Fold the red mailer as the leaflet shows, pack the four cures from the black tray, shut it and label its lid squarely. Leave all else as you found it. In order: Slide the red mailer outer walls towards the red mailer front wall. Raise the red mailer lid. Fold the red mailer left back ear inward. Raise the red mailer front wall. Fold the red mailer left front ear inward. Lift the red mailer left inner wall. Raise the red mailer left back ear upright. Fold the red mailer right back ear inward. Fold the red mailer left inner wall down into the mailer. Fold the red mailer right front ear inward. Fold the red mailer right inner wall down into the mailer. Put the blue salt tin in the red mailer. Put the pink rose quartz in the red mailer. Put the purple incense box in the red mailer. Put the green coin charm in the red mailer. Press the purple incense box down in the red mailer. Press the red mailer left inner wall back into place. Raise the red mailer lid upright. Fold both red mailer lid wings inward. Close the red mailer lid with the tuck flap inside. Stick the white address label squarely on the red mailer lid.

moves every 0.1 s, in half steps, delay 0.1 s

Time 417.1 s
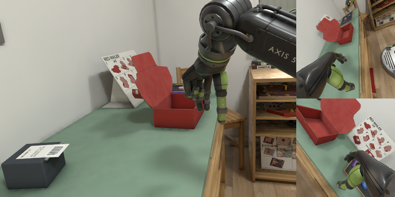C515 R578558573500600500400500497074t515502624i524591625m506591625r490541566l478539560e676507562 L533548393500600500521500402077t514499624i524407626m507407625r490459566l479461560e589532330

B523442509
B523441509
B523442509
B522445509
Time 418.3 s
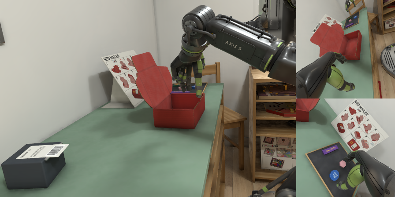C515 R567558619500600501400500491074t515502624i524591625m506591625r490541566l478539560e665506614 L532548438500600500526500403077t514499624i524407626m507407625r490459566l479461560e591532377

hold
hold
hold
hold
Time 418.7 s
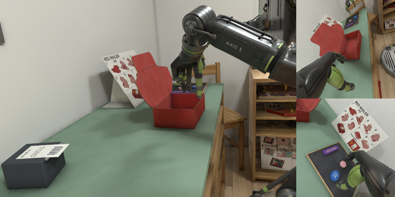C515 R567558619500600501400500492074t515502624i524591625m506591625r490541566l478539560e665507614 L532548438500600500526500403077t514499624i524407626m507407625r490459566l479461560e591532377

hold
R502502499
R497528510500494500500
R493556520500486500500
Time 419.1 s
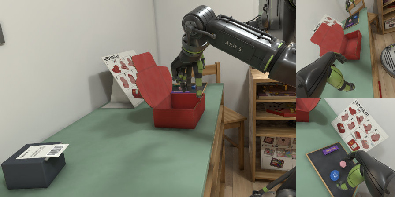C515 R567559620500600501400500491074t515502624i524591625m506591625r490541566l478539560e664509614 L532548437500600500526500403077t514499624i524407626m507407625r490459566l479461560e591532377

R492572518498484501500
R494570513500484500500
R500544504
hold
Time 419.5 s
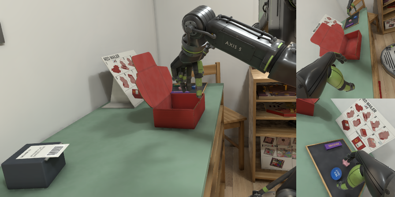C515 R565574623500600500402500480074t515502624i524591625m506591625r490541566l478539560e660518611 L532548438500600500526500403077t514499624i524407626m507407625r490459566l479461560e591532377

R501498497501500502500
R501496497
hold
R502500499
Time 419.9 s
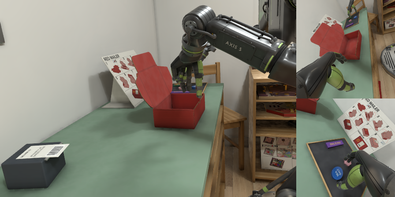C515 R565575623500600500402500480074t515502624i524591625m506591625r490541566l478539560e660518611 L532548438500600500526500403077t514499624i524407626m507407625r490459566l479461560e591532377

R504516499
R506534498
R506542498
R504542499
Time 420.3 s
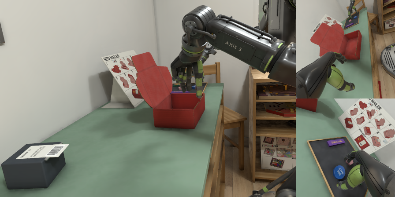C515 R566581623500600500402500480074t515502624i524591625m506591625r490541566l478539560e660521609 L532548438500600500526500403077t514499624i524407626m507407625r490459566l479461560e591532377

R501542497
R500538500
R502522499
R506516498
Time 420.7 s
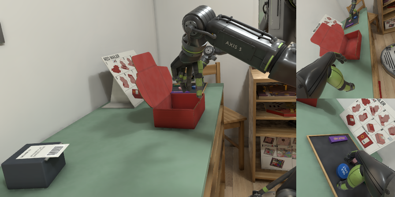C515 R565587623499600500402499480074t515502624i524591625m506590625r490541566l478539560e658525607 L532548437500600500526500403077t514499624i524407626m507407625r490459566l479461560e591532377

Rm500502501
hold
Rt500507501i500493501m500495501
R506510500
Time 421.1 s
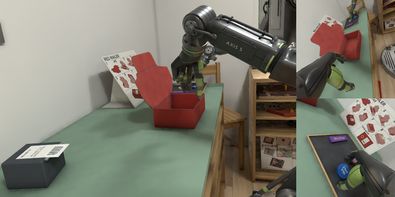C515 R565587623499600501402499480073t515501624i524589625m506590625r490541566l478539560e658525607 L532548437500600500526500403077t514499624i524407626m507407625r490459566l479461560e591532377

R506502500t500506500i500494500
Ri500496500m500495500
Rt500504500i500496500m500495500
Rt500505500i500495500m500495500
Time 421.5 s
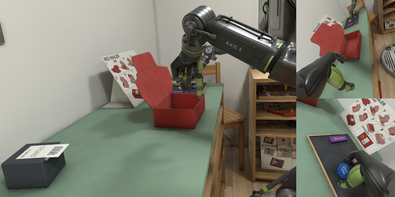C515 R566587623499600500402499480062t515507624i524583626m506585625r490541566l478539560e659525607 L532548437500600500526500403077t514499624i524407626m507407625r490459566l479461560e591532377

Rm500495500
R504502499t500505500i500495500m500495500
R503496497t500505500i500495500m500495500
R500466483t500505500i500495500m500495500
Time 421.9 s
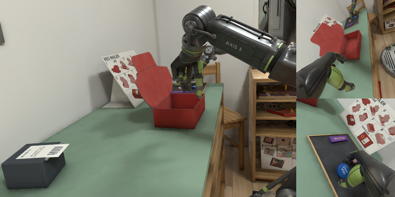C515 R566587623499600500402500480052t515512624i524578626m506580625r490541566l478539560e659525608 L532548437500600500526500403077t514499624i524407626m507407625r490459566l479461560e591532377

R494434464500498500500t500504500i500495500m500495500
R489438433500492500500t500504500i500494500m500495500
R485466405499488498500t500504500i500494500m500495500
R481482396500486500500t500504500i500494500m500495500
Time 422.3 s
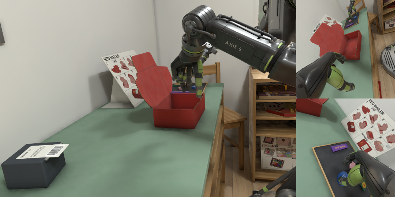C515 R563576610500600500403500475041t515517624i524571626m506574625r490541566l478539560e660521610 L532548438500600500526500403077t514499624i524407626m507407625r490459566l479461560e591532377

R477482397500484500500t500504500i500494500m500495500
R477478397500484500500t500505500i500494500m500495500
R480472398498484501500t500505500i500494500m500495500
R482466400498484501500t500505500i500494500m500495500
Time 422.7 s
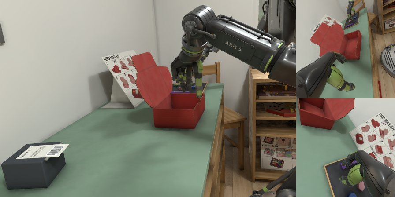C515 R559572588500600500407500464028t515522624i524563626m506567625r490541566l478539560e655525608 L532548438500600500526500403077t514499624i524407626m507407625r490459566l479461560e591532377

R481460402500484500500t500505500i500494500m500495500
R479456403500484500500t500505500i500494500m500495500
R480456405500484500500t500505500i500494500m500495500
R483454406500484500500t500505500i500494500m500495500
